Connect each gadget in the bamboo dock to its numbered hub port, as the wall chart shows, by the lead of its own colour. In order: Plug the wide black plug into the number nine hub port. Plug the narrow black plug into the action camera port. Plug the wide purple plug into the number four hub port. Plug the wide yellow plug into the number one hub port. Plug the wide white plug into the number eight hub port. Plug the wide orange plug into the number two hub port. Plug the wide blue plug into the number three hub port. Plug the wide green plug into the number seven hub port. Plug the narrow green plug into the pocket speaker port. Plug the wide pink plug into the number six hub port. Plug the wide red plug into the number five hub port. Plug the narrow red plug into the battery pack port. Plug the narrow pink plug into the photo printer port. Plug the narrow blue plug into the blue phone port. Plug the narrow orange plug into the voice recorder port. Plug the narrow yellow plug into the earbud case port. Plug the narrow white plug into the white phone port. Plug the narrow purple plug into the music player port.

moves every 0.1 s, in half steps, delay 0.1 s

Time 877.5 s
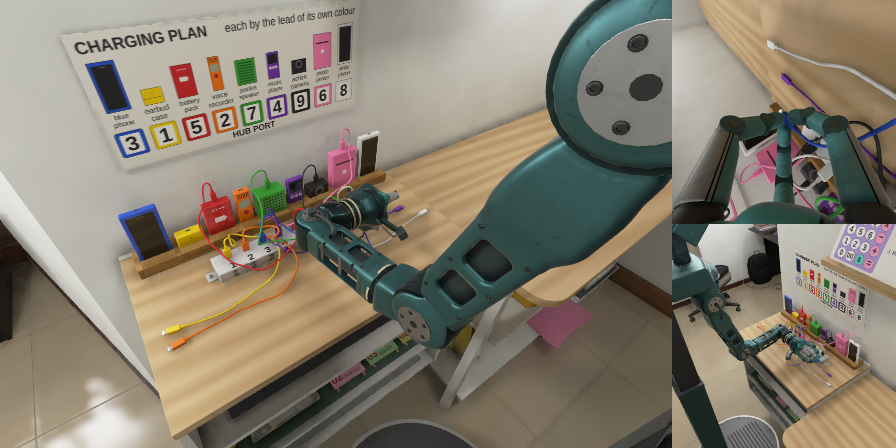C542 R528634414537550578418557503008t500491649i512507651m488507652e536600323

R484526508508500508500
R492518508
R496512507
R497508505
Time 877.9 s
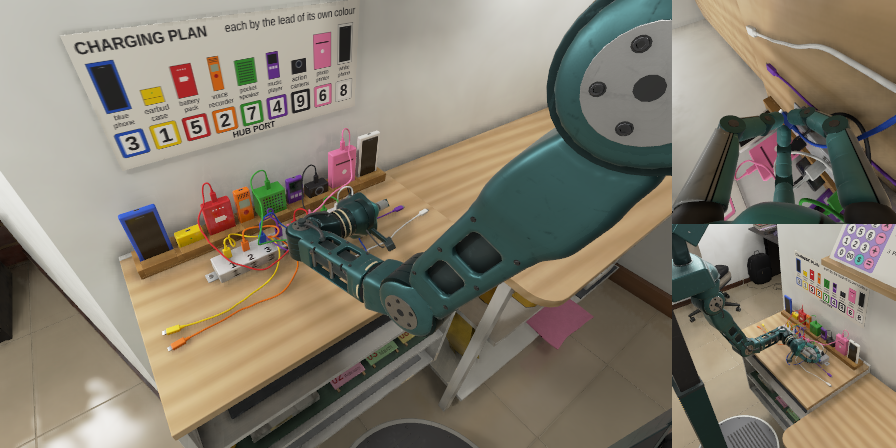C542 R525638416535548580416554505008t500491649i512507651m488507652e533599326

R497504503
hold
hold
hold
hold
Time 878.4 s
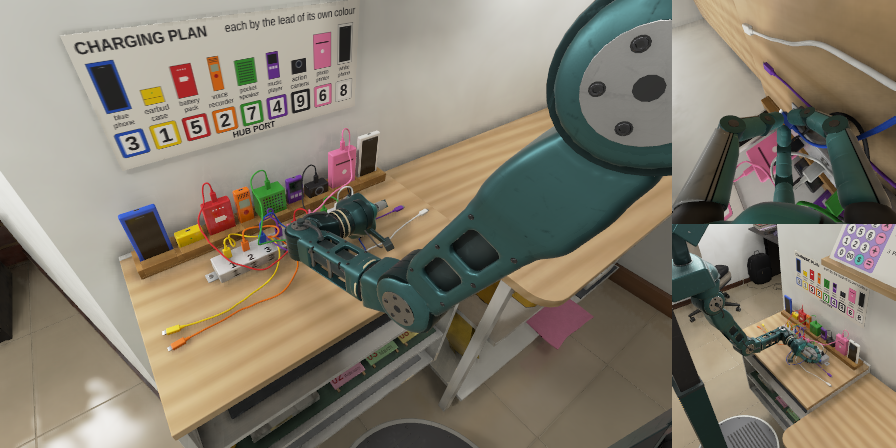C542 R525639417535548580416554505008t500491649i512507651m488507652e533599326

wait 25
R499502502
R497504505
R497506505
R497506505
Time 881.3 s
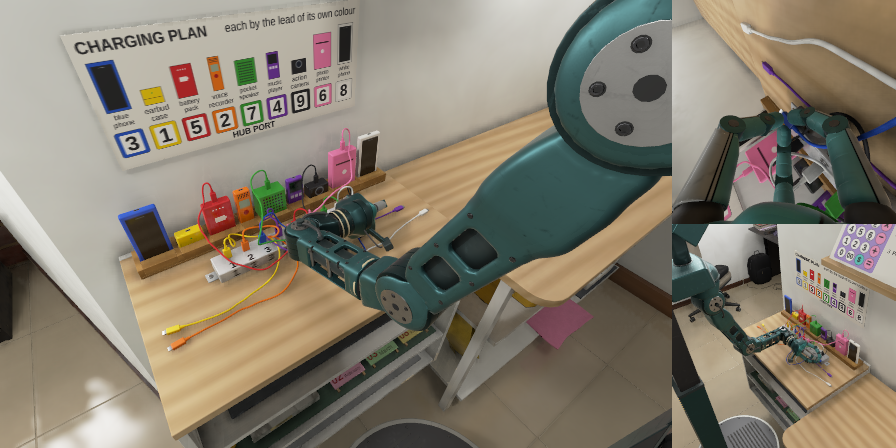C542 R524639417535548580416554505008t500491649i512507651m488507652e532599327

R497506505
R497506505t500501500i493496497m507496497
hold
hold
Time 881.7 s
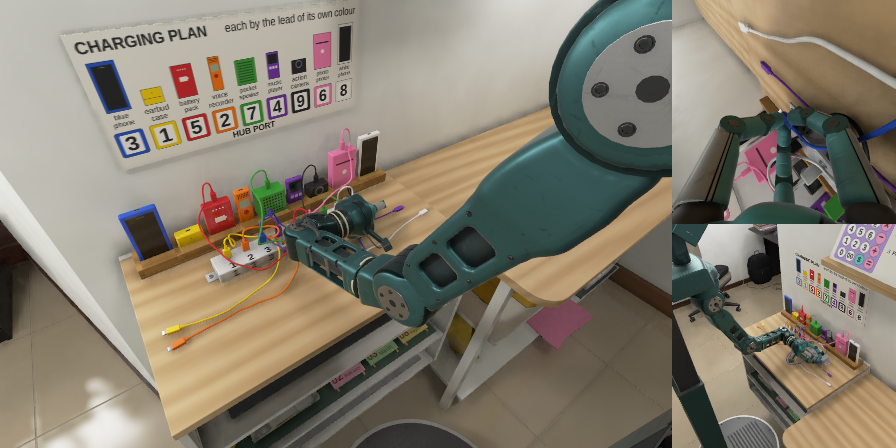C542 R524640418535548580416554505008t500491649i512507651m488507651e531598328

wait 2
R497506505i494496497
Rt500499501i495497498m505497498
Rt500498501i496498498m504498498
R497506505t500498501i497498499m503498499
Rt500498501
R497506505i497498499m503498499
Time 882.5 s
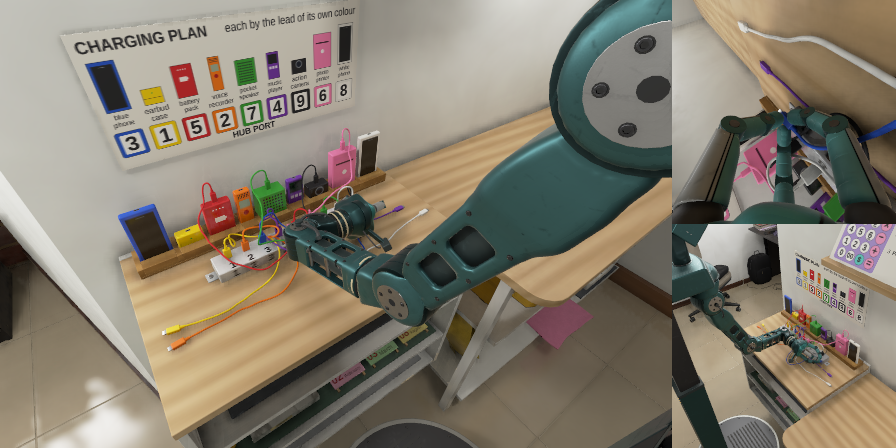C542 R524640418535548580416554505009t500490650i512507652m488507652e531598328

Ri497498499m503498499
Ri498499499m503499499
R499502502
hold
Rt500501500i495497498m505497498
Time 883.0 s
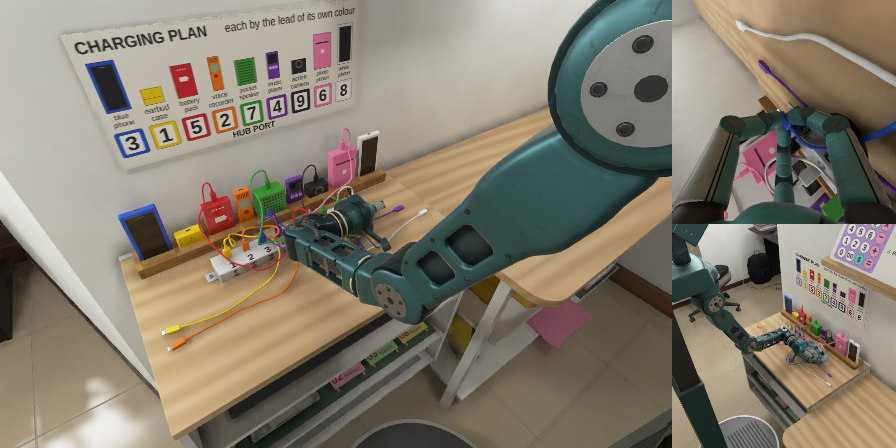C542 R524640418535548580416554505010t500489651i512507652m488507652e531598329

Rt500508496i487492493m513492493
Rt500515491i478487485m522487485
Rt500517489i473485480m526485480
Rt500513492i474485481m526485481
hold
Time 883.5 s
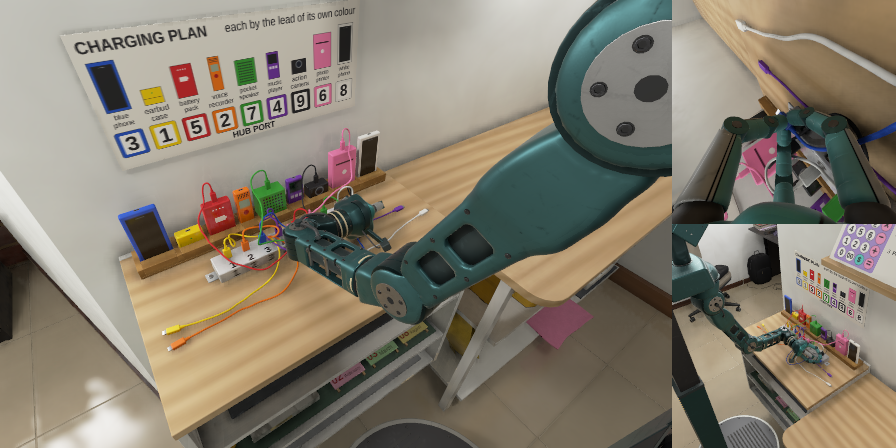C542 R524640418535548580416554505003t500496647i511506651m489506651e531598329

hold
R498500500
R500498500
R503496497
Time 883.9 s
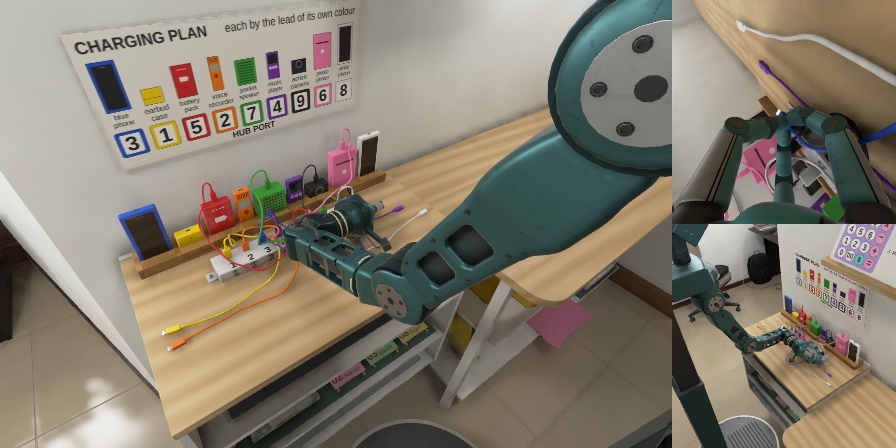C542 R524640418535548580416554505003t500497647i511506651m489506651e531598328

R505494495
R504492493
R503492495
R503496497
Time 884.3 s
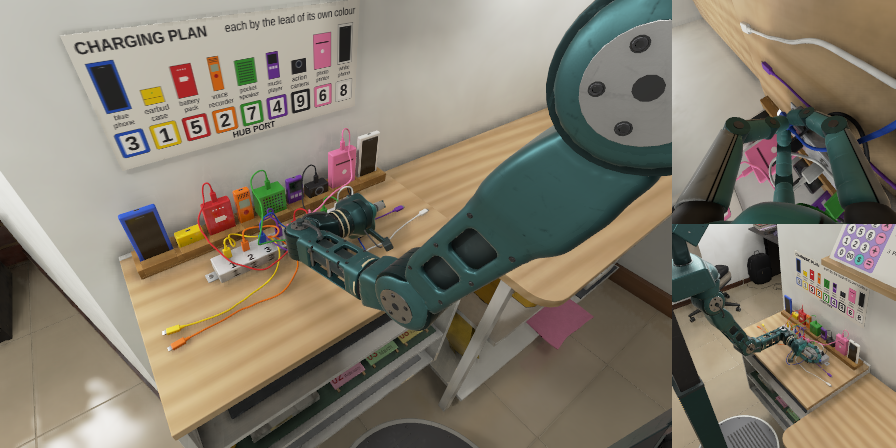C542 R524639417535548580416554505002t500498647i511506651m489506651e532599326

hold
R500500500
hold
hold
R502486493500500508500
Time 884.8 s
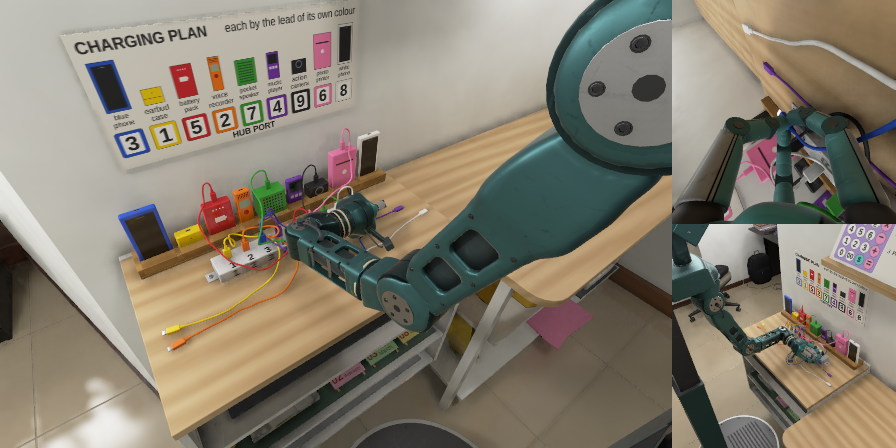C542 R525639417535548580416554505002t500498647i511506651m489506651e533599326

R505472488501502518500
R507462478503502528500
R504458468503502536500
R500456452503502545500
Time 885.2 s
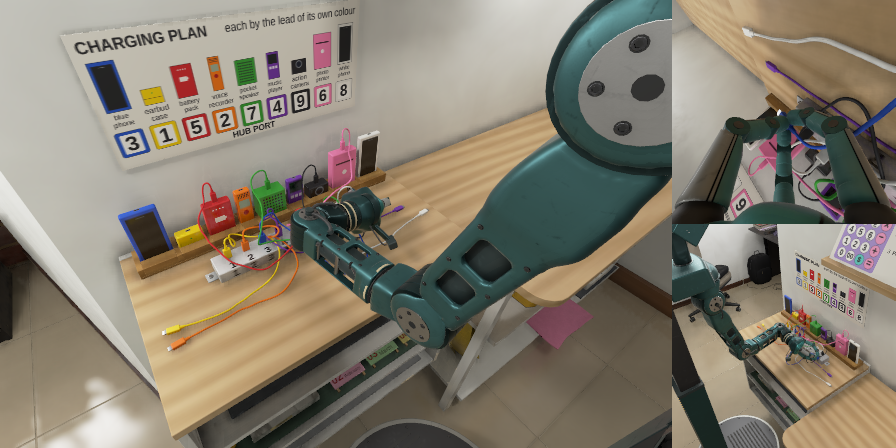C542 R525631412526553581407535506002t500498647i511506651m489506651e539602319

R493458440505502552500
R482466430506498556500
R472472424504496557500
R463476419502496557500
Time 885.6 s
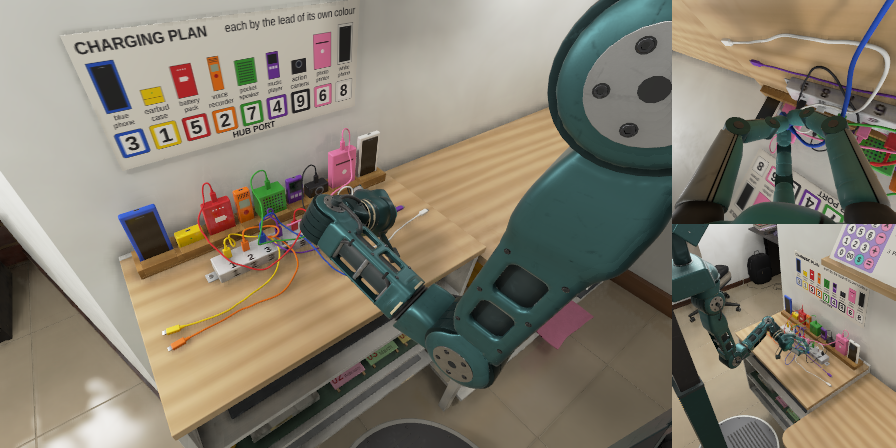C542 R522624399505556582400500506002t500498647i511506651m489506651e547604310

R452480417500496558500
R441484416498496556500
R431486416496496557500
R420488421492496556500
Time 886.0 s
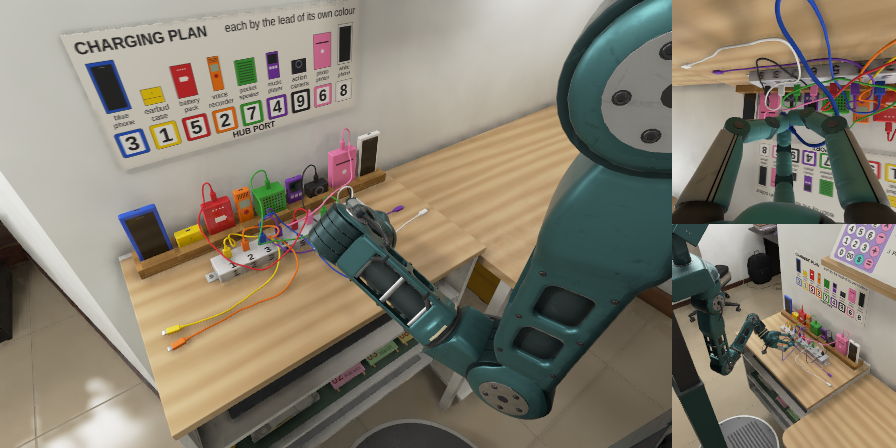C542 R508619379476552582411454504002t500498647i511506651m489506651e560604301

R408488424489496554500
R402490430488498551500
R397490436485500547500
R392490443482502544500
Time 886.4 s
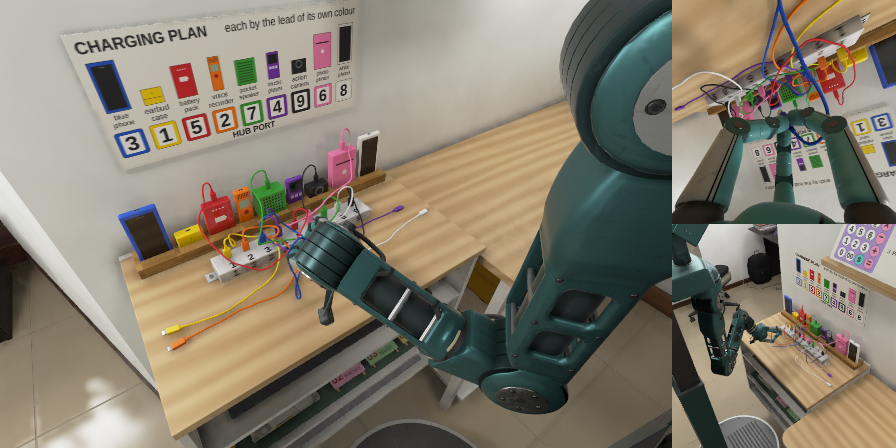C542 R490617365459546578432427507002t500498647i511506651m489506651e560604303

R388490448481504540500
R383488456480508534500
R383484464479510530500
R389482479480512526500
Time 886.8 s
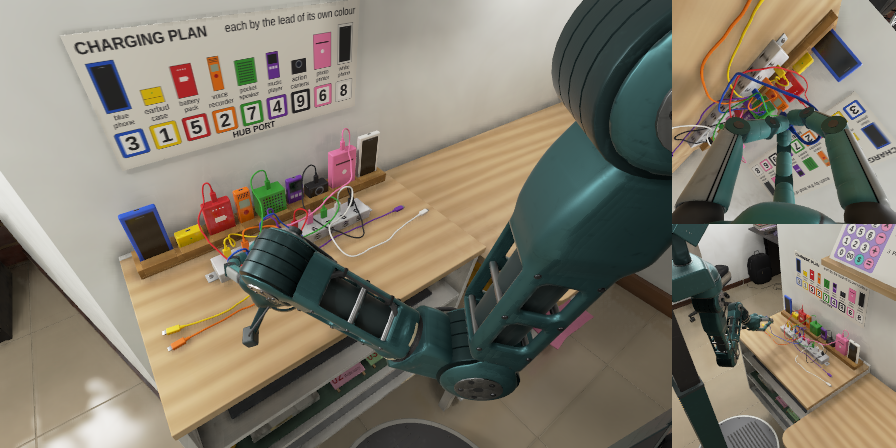C542 R465614354450544575455413521002t500498647i511506651m489506651e547604306

R399482493483512521500
R416484503485508514500
R438486510486506510500
R462490512489506507500
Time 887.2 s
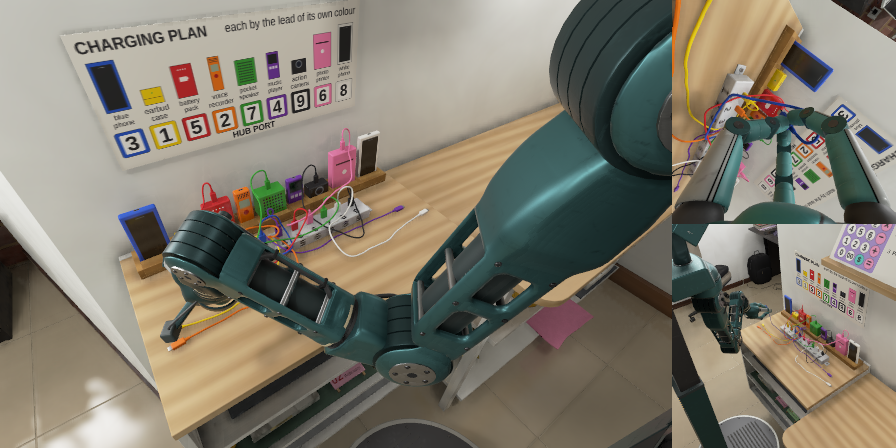C542 R445611353450546573469411535002t500498647i511506651m489506651e528600308

R477494508
R491498504499500502500
hold
R500500500
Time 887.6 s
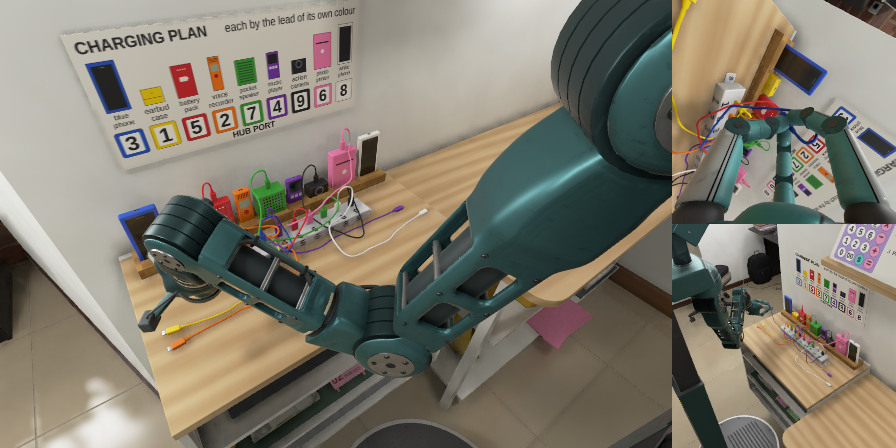C542 R441610354450547573473412539002t500498647i511506651m489506651e522598310

hold
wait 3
R493496504498500499500
R484492510495500497500
R475490515493500496500
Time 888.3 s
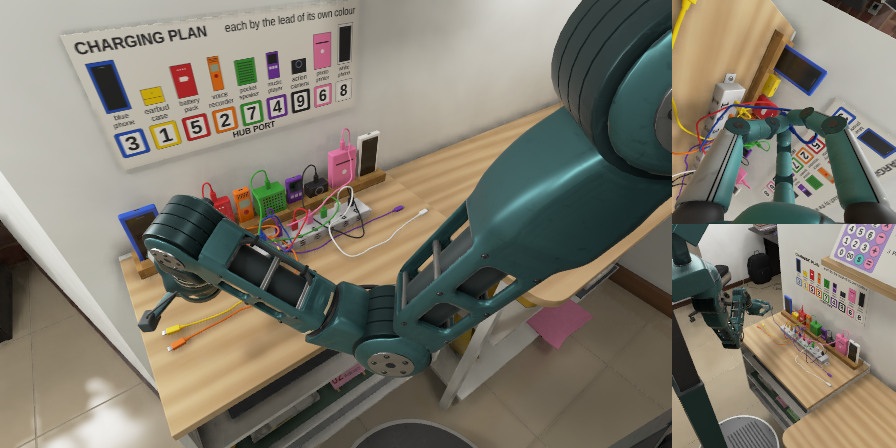C542 R440610355450548572472412539002t500498647i511506651m489506651e521598310

R470488518490500494500
R461486526488500493500
R454484530487500491500
R458488529489500490500
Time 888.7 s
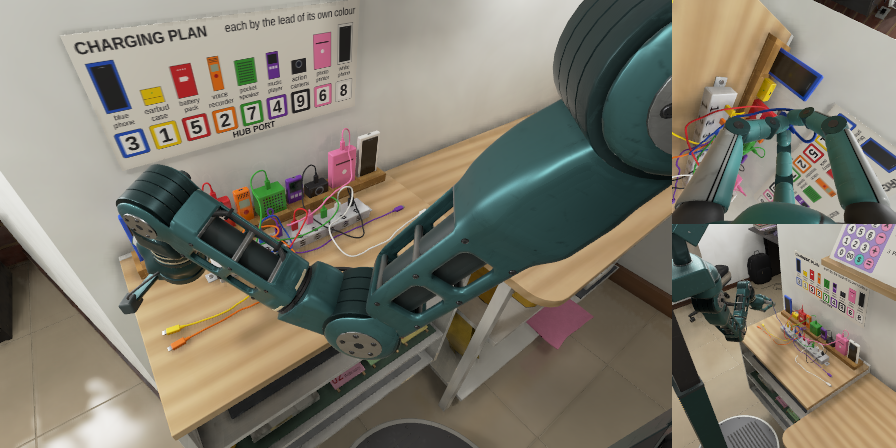C542 R434608359452555569469416545002t500498647i511506651m489506651e512593314

R479494516493500496500
R495498503
hold
hold
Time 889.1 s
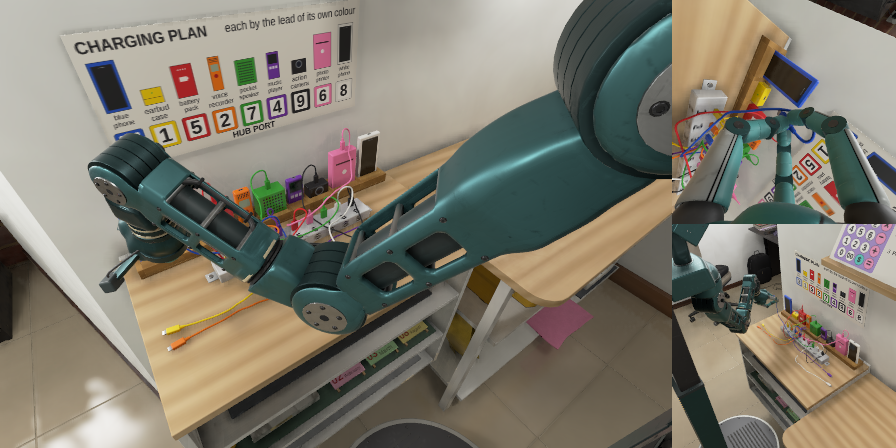C542 R428606362455561566466420550002t500498647i511506651m489506651e505588318

hold
R494500508502500501500
R484498517504500501500
R475496525500500500500
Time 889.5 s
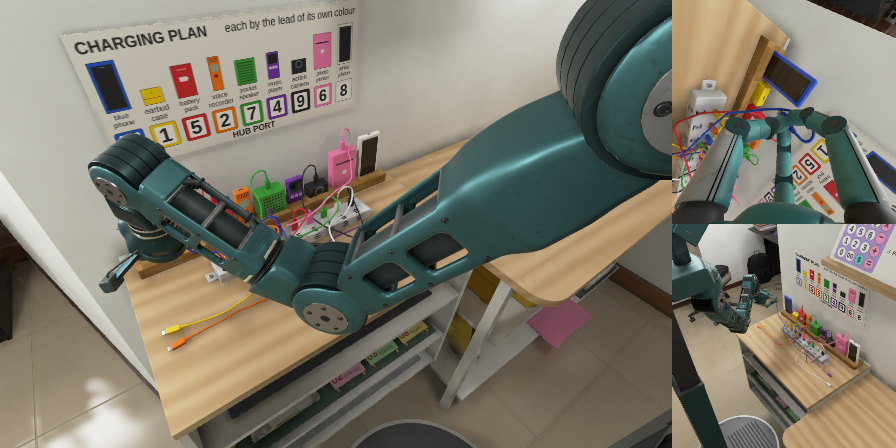C542 R427606363454559566466420549002t500498647i511506651m489506651e504587319

R469492531495500497500
R464490536490500492500
R460490537487498491500
R462490537485498489500
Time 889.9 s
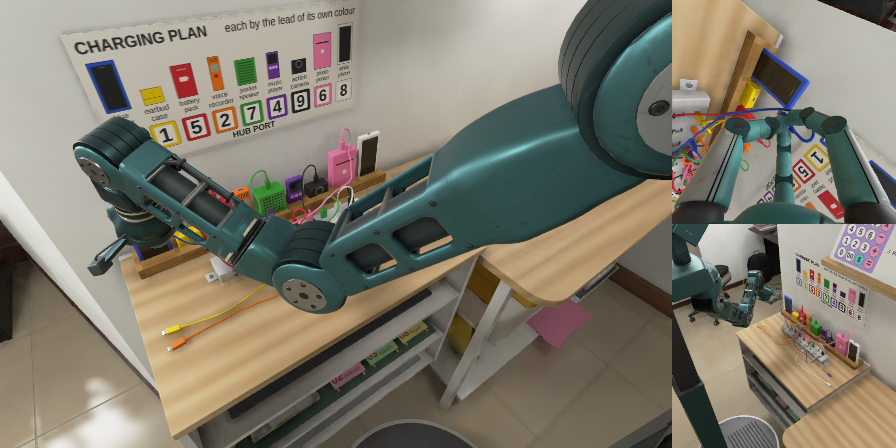C542 R421605369456563564464422552002t500498647i511506651m489506651e498581323

R465490534482500488500
R469492531482500488500
R472494528485500489500
R479498522488500493500
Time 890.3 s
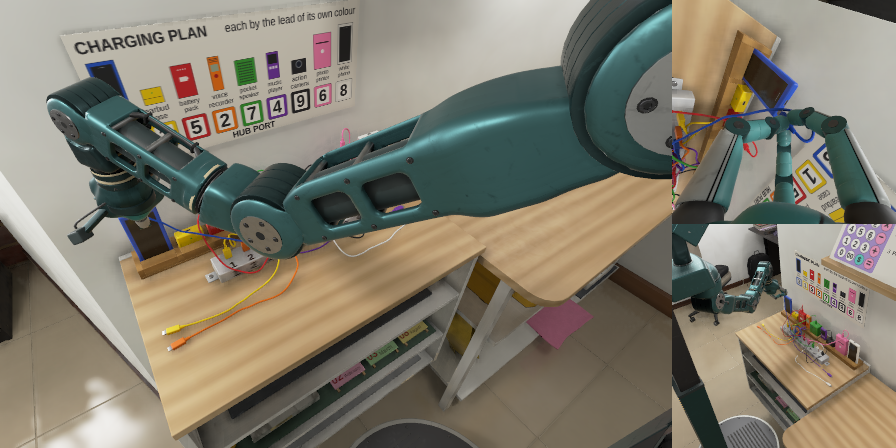C542 R413603377462574556458432560002t500498647i511506651m489506651e487566331

R484500517491500496500
R488500511
R493500506
R497500503
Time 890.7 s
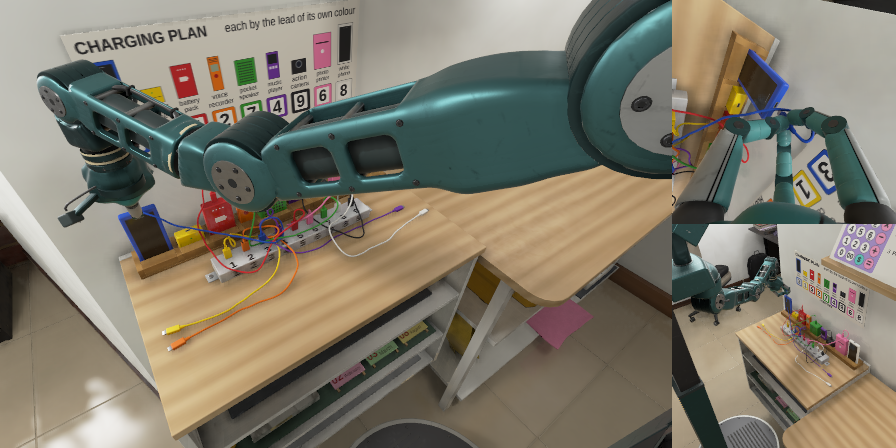C542 R409603381465579551455438565002t500498647i511506651m489506651e482554336

hold
hold
hold
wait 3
R500504500497500497500
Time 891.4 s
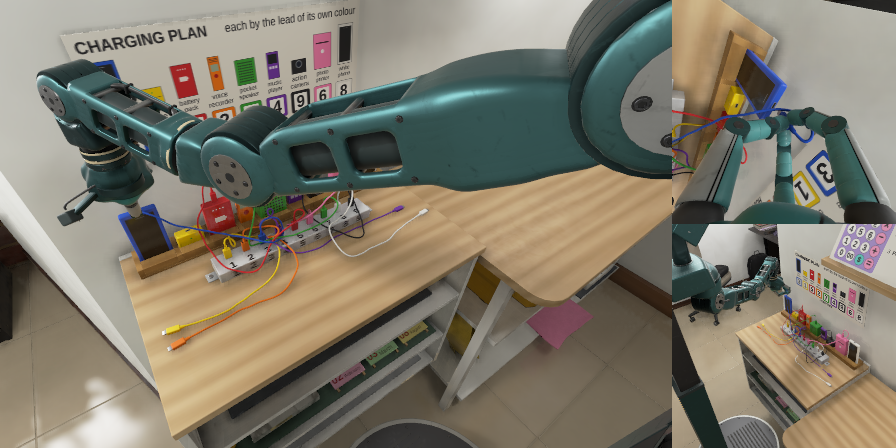C542 R409603381465579551455438565002t500498647i511506651m489506651e482554336

R498508500495500495500
R499506502
R500506500
R500506500
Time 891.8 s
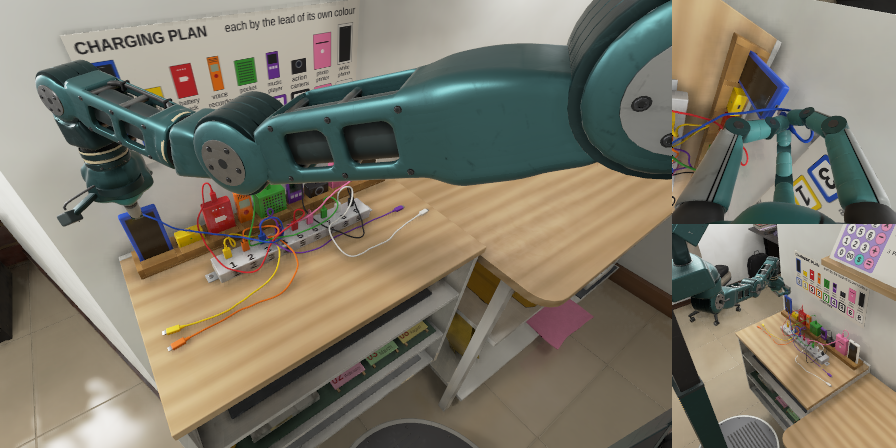C542 R409605381467581549454441566002t500498647i511506651m489506651e480550337

R500506500
R500506500
R500504500
R500506500
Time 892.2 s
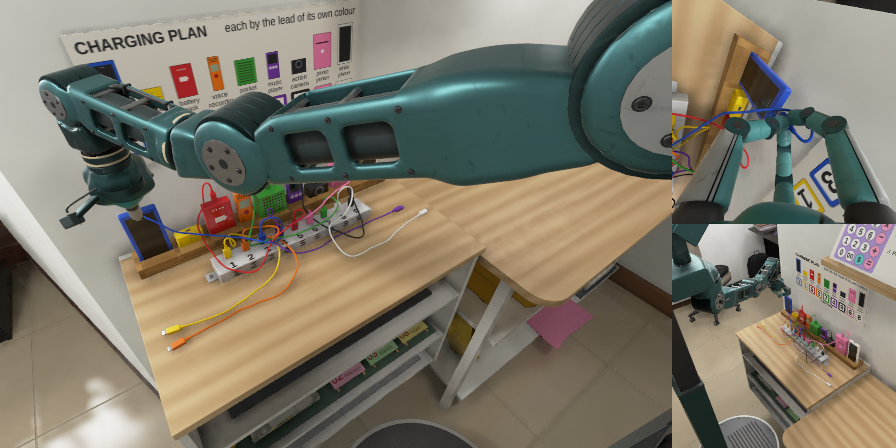C542 R409606381466580549454441566002t500498647i511506651m489506651e480551337

R500506500
R502506500
R502508500
hold
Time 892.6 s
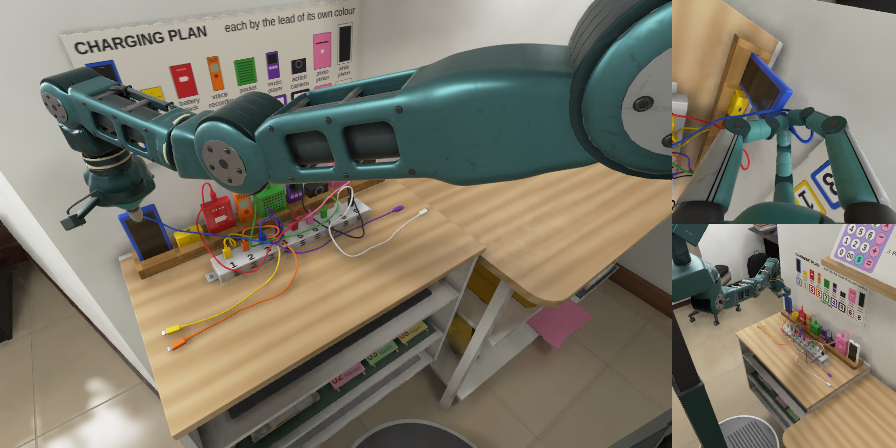C542 R409607381466580549454440566002t500498646i511506651m489506651e480551337

R500506500
hold
hold
R500508500t500510494i473484480m527484480
R500512500
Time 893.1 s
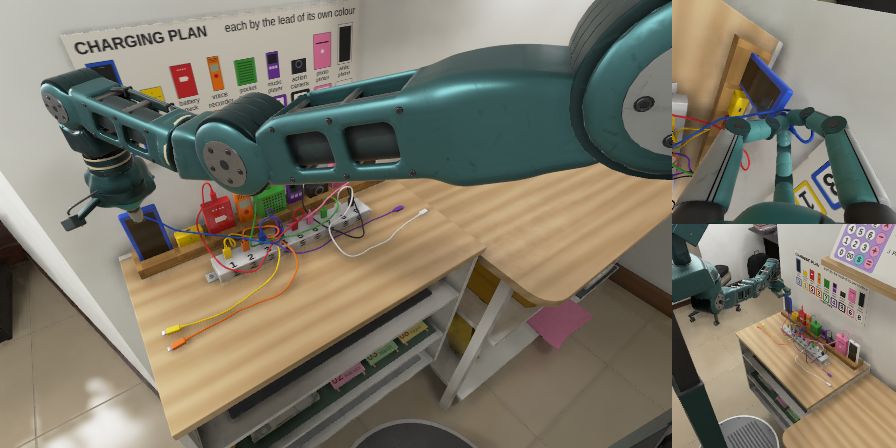C542 R409607381466580549454440566002t500498646i511506651m489506651e480551337

R500514500498500499500
R500516500
R500518500
R502520500
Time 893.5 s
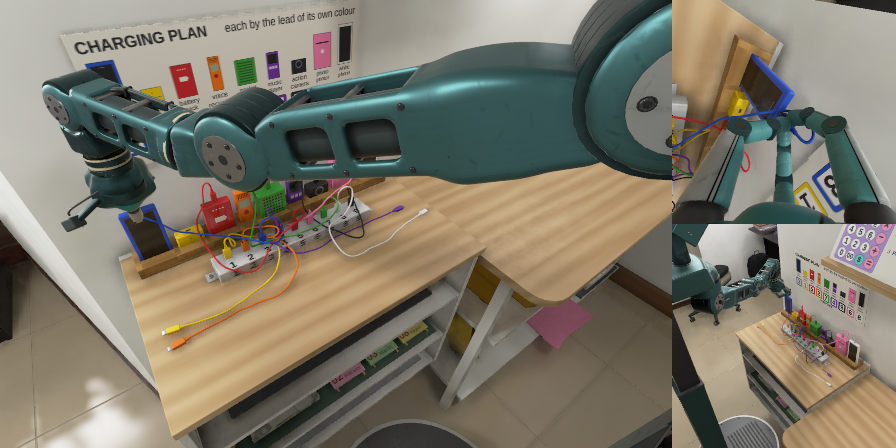C542 R409608381466580549455440566001t500500645i511506651m489506651e480550338

R502518500i472484479m528484479
R502516500497500497500
hold
R502516500
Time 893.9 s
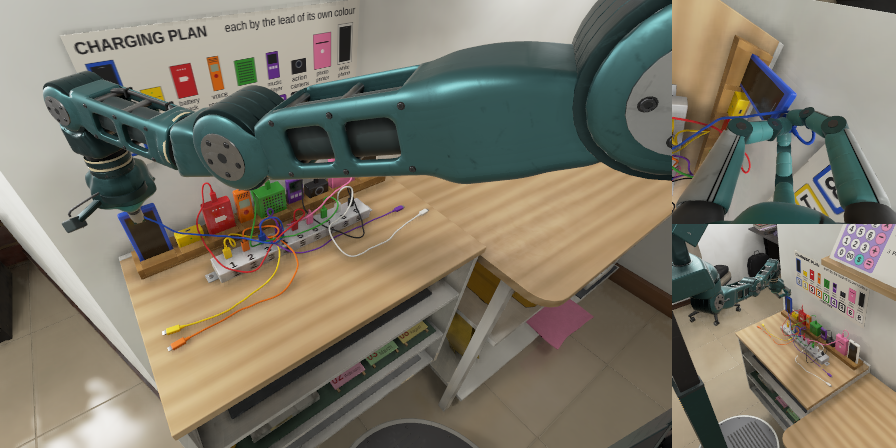C542 R409608381466580549455441566001t500501645i511506651m489506651e480549338

hold
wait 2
R503516497495500497500
R503516497495500495500
R503516497
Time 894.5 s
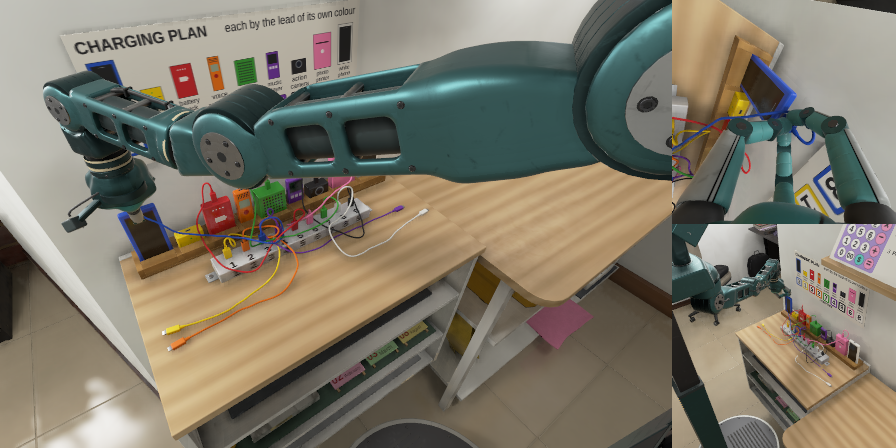C542 R409608381466581548455441567002t500502645i511506651m489506651e480549338

R503514497495500495500
R503516497
hold
hold
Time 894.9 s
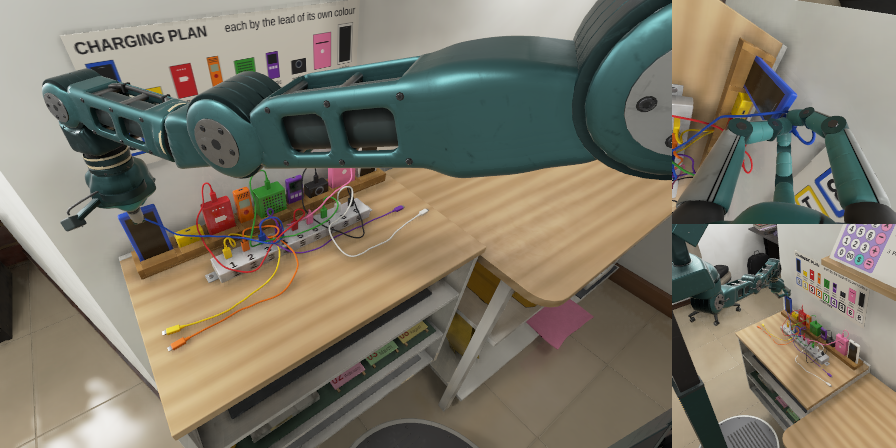C542 R409608380468582547454443568002t500502645i511506651m489506651e479546339

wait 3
R501518498t500508494i471483478m529483478
R501520498
R504522499
R502524500
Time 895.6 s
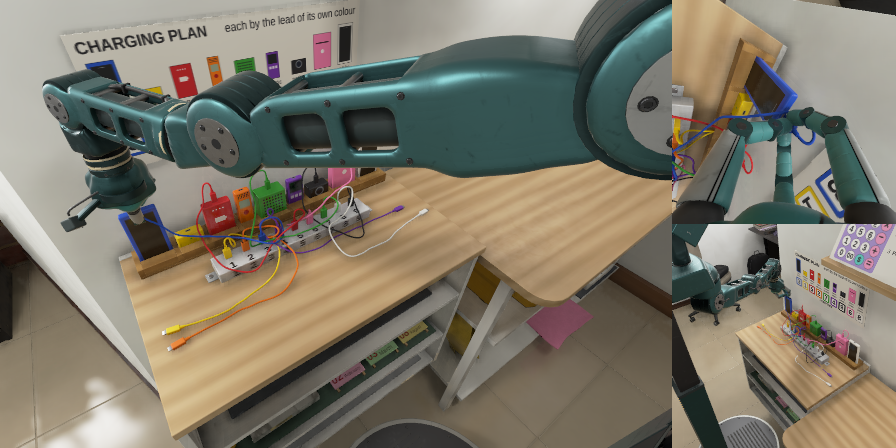C542 R409609380468582547454443568002t500502644i511506651m489506651e479546339

R502524500
R502522500
R503522497
R503522497497498497500
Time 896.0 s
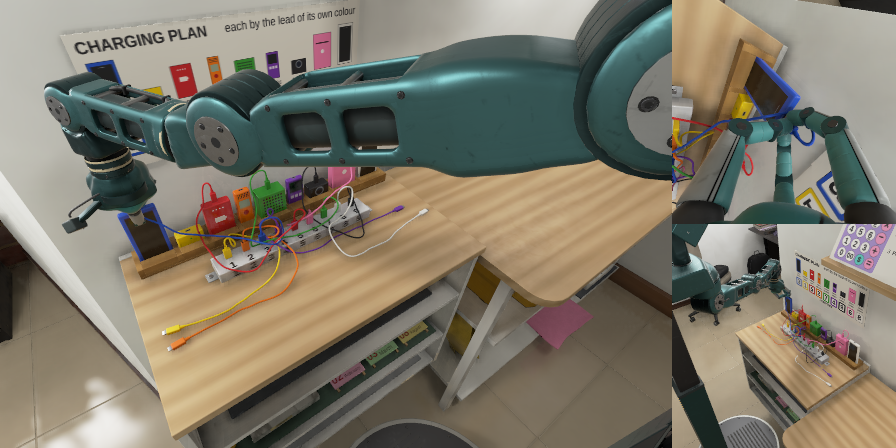C542 R409609380467582547454443568002t500503644i511506651m489506651e479545339

hold
Rt500507496
hold
hold
R502518500
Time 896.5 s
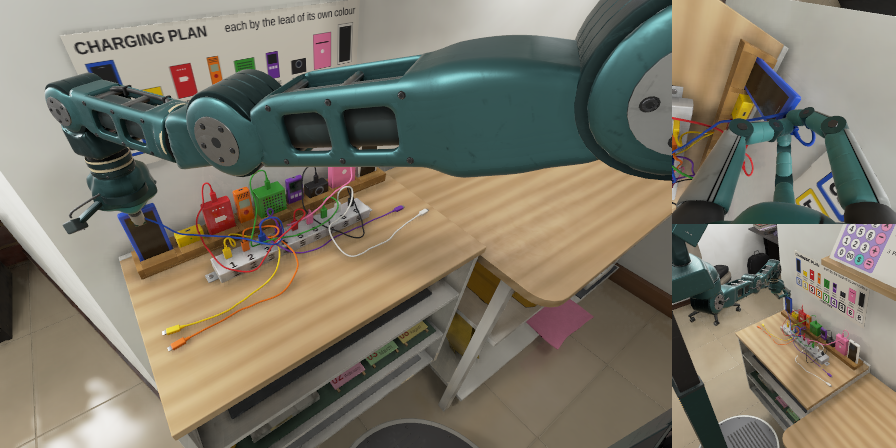C542 R409609380467582547454443568003t500503644i511506651m489507651e479545339

R502516500
R502514500500500498500
R500512502502500500500
R500512502502500501500
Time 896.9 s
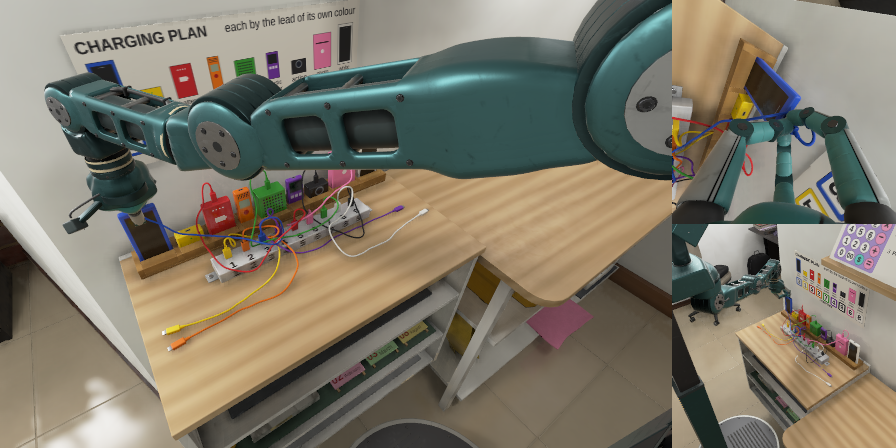C542 R409609380467582547454443567003t500503644i511506651m489506651e479546338

R499512502502500501500
R499512502
R499512504502500500500
R499512504
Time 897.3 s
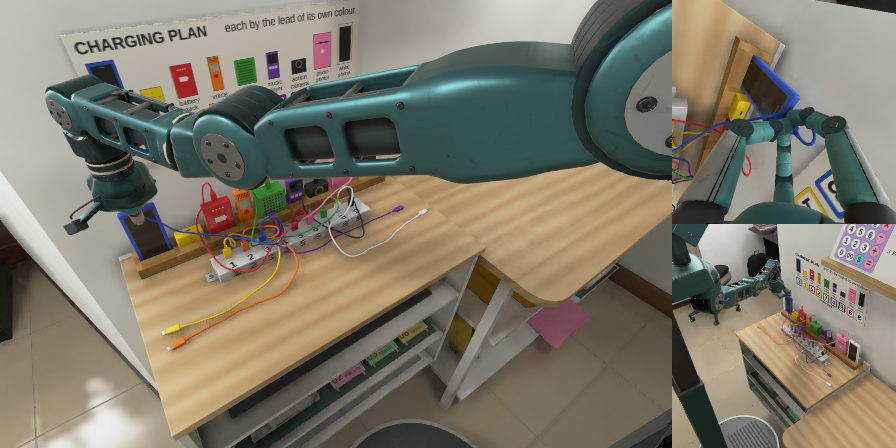C542 R409609381466580549455440566003t500503644i511506651m489506651e480549338

R499512502500500500500
R500512502500500500500
hold
hold
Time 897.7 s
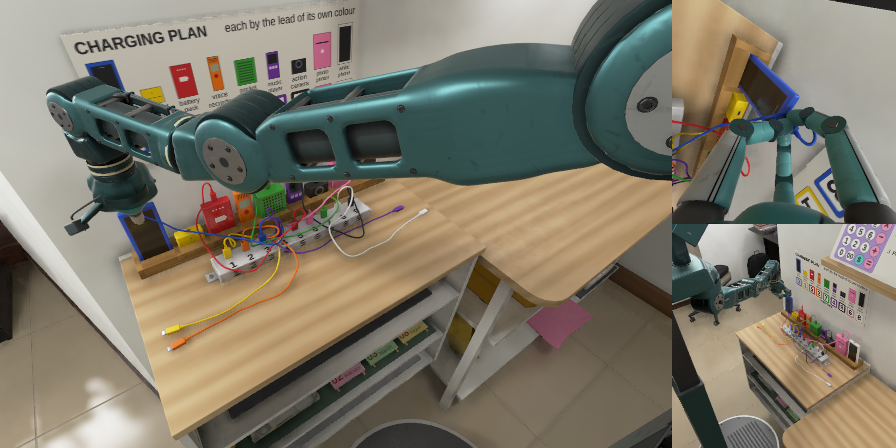C542 R408609382465579550455439565003t500503644i511506651m489506651e480550338

hold
hold
R499512502
hold
R499514504
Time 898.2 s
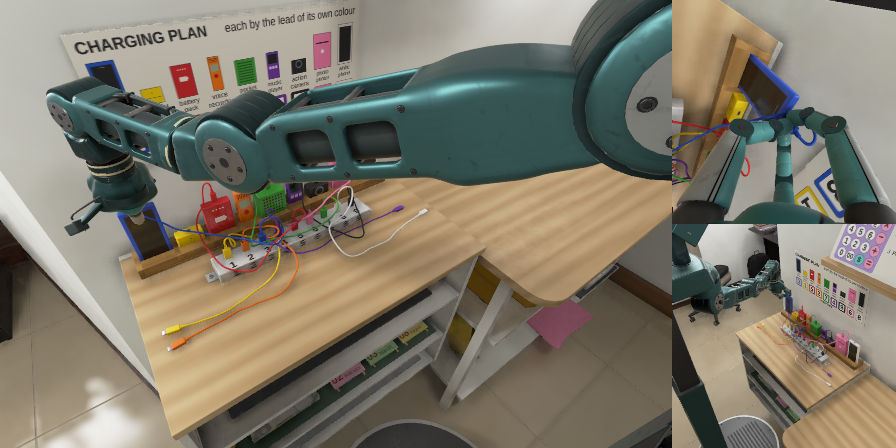C542 R408609382465579550455439565003t500503644i511506651m489506651e480550338

R497514505500500500500
hold
hold
R499514504
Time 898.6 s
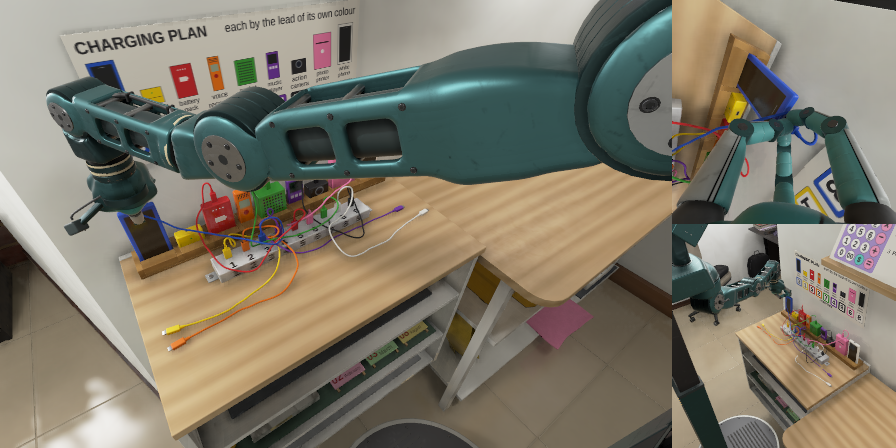C542 R408609382465579551456438565003t500503644i511506651m489506651e480549338

hold
hold
hold
hold
R497516505
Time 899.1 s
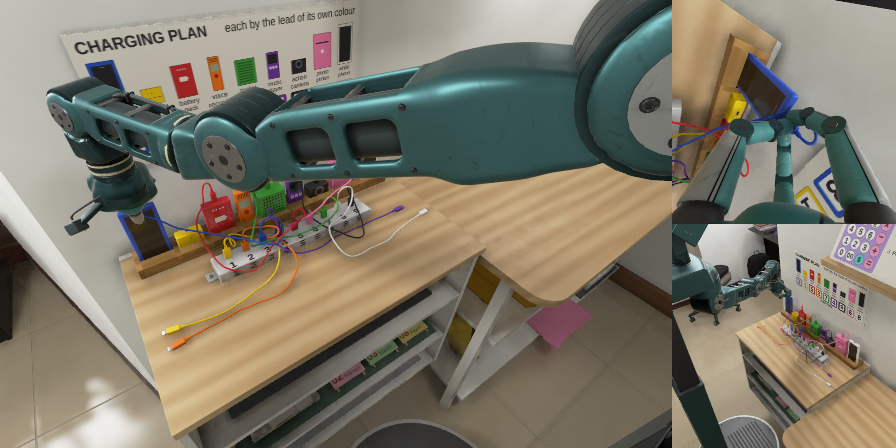C542 R408609382465579551456438565003t500503644i511506651m489506651e480550338

hold
R497520505
R498522507
hold
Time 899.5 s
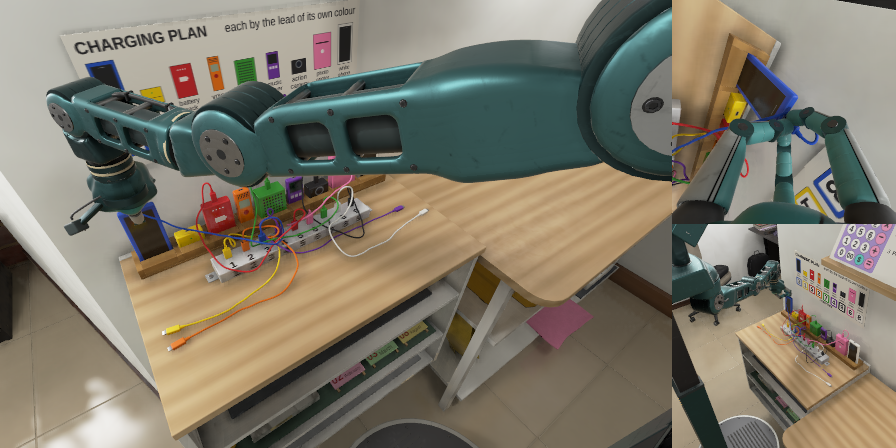C542 R408609382465579551456438565003t500504644i511506651m489506651e480548338

R497524505500500498500
R499524504
hold
hold
